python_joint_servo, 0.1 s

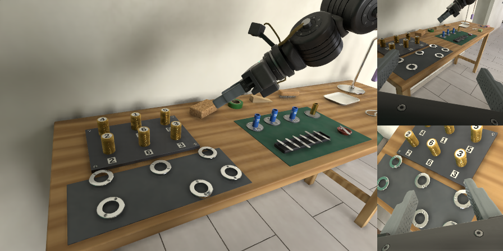R joints 53 103 -52 133 -46 -17 -55, 444 -510 190, 72 2 -69, -6 -99 -9, 67. L joints 62 36 -48 89 -54 43 -134, 546 79 242, -17 -98 -7, -98 18 -12, 110. Torso joints 671. Camera 369 -23 394, 26 -82 -51, -94 -34 6
right.servo_j([0.925, 1.789, -0.906, 2.316, -0.798, -0.298, -0.963])
right.gripper.move(0.067)
left.servo_j([1.074, 0.628, -0.845, 1.550, -0.934, 0.747, -2.334])
left.gripper.move(0.110)
torso.move(0.671)

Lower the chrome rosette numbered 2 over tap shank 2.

right.servo_j([0.881, 1.652, -0.819, 2.292, -1.040, -0.431, -0.757])
